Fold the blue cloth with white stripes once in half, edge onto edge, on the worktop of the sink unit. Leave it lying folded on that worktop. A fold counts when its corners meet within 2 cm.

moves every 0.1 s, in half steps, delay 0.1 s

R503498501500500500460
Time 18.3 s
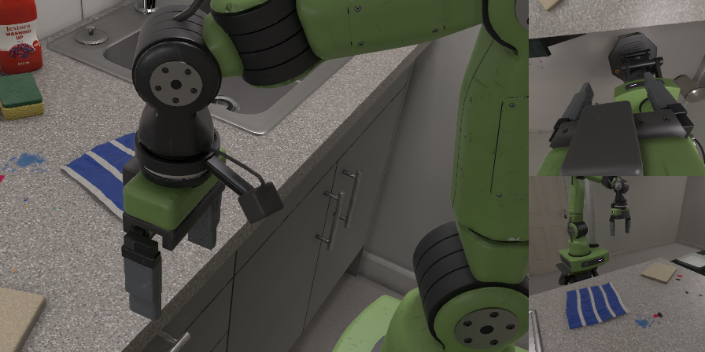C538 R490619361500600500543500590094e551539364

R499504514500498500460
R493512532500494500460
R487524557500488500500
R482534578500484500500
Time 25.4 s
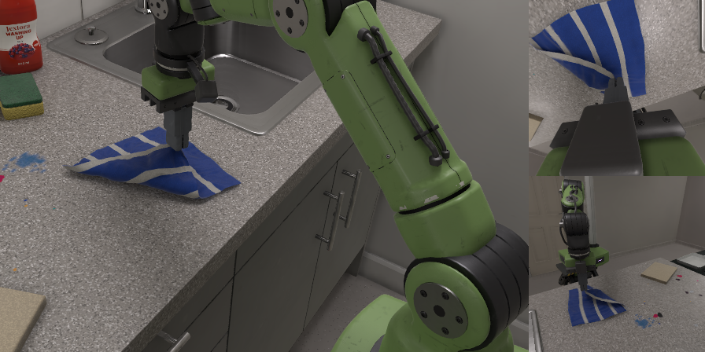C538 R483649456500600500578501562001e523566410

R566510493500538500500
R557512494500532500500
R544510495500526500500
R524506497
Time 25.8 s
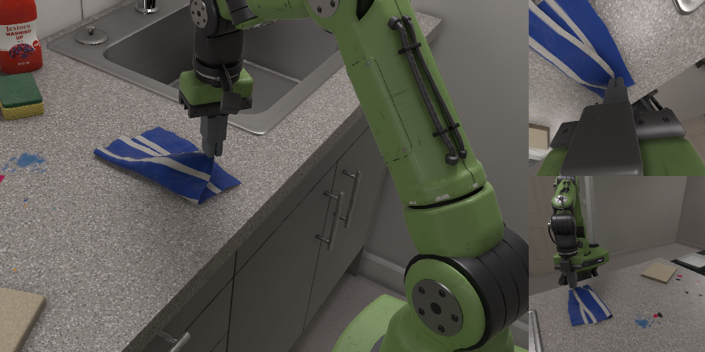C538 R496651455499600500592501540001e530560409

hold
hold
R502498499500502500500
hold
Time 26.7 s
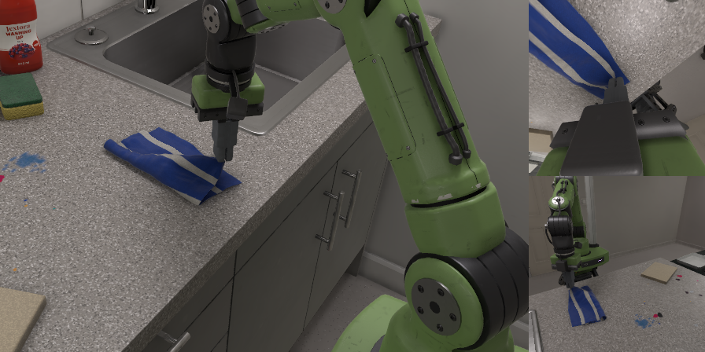C538 R500652455500600500595500531001e531559409

R518520494500524500500
R511528503498514501500
R509530504500506500500
R509526499
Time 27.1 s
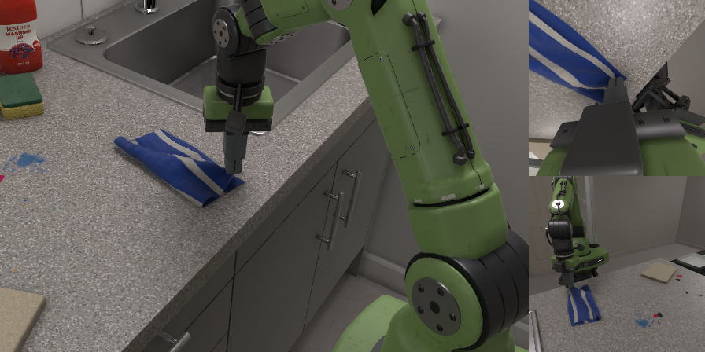C538 R503656453500600500599500515001e533559409

R506520499500500500523
R504510500
R503504501
R502500499
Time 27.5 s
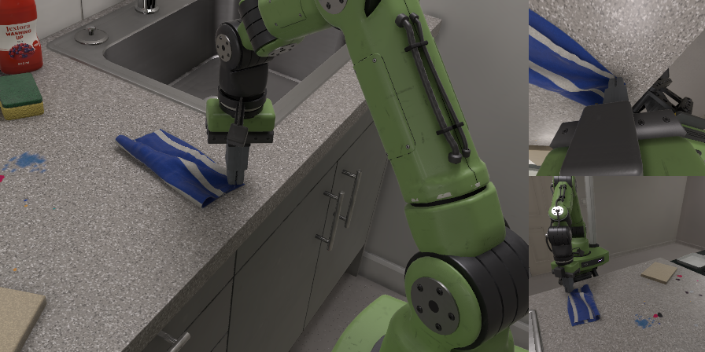C538 R504661453500600500599500514001e532560411

hold
hold
hold
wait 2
R502480499
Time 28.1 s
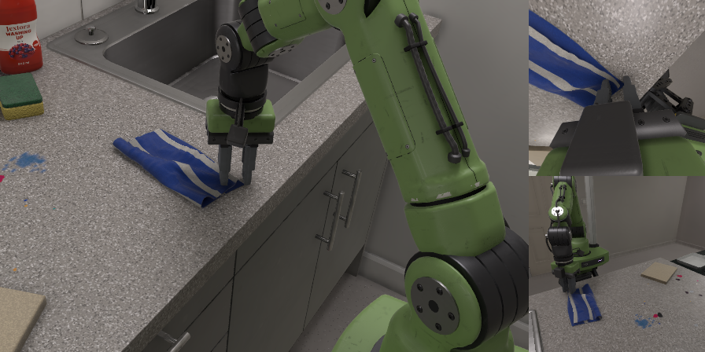C538 R504661453500600500599500514024e532561411

R504460500500500500525
R512434500
R522418498500500500536
R539410500
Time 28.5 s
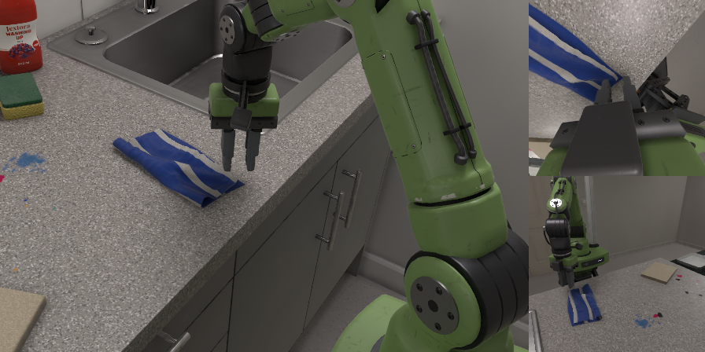C538 R506652453500600500599500514028e534557408

R554416501
R554438501
R542462500
R523482500
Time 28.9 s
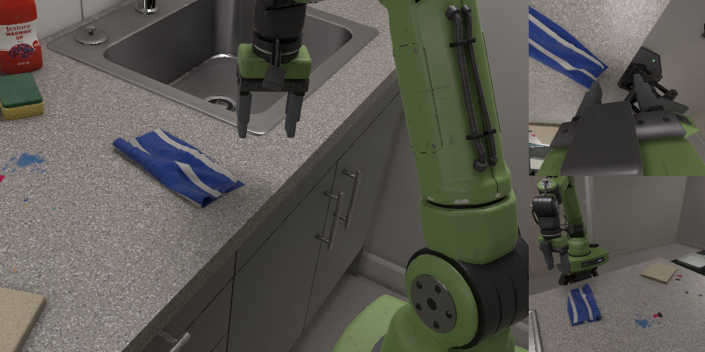C538 R515637453500600500599500514060e542550402

hold
hold
hold
hold
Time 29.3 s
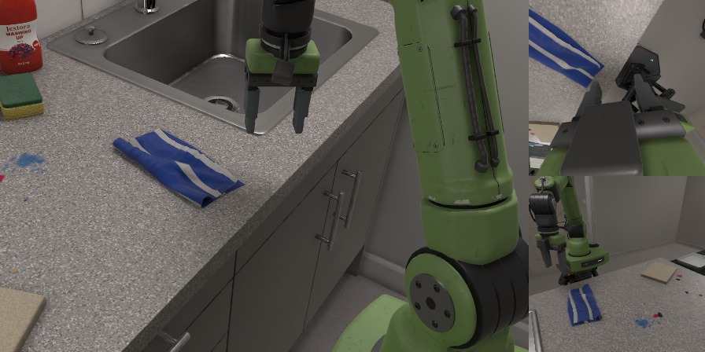C538 R517636453500600500599500514060e543549401

hold
hold
hold
hold
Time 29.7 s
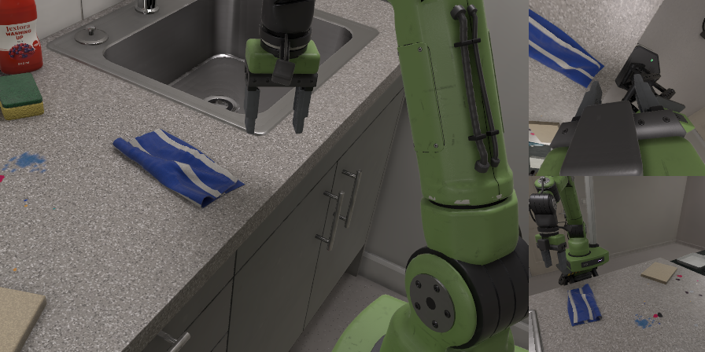C538 R517636453500600500599500514060e543549401

hold
hold
hold
hold
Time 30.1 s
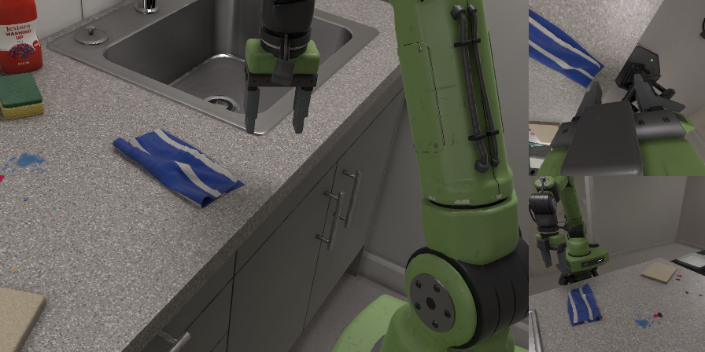C538 R517636453500600500599500514060e543549401

done
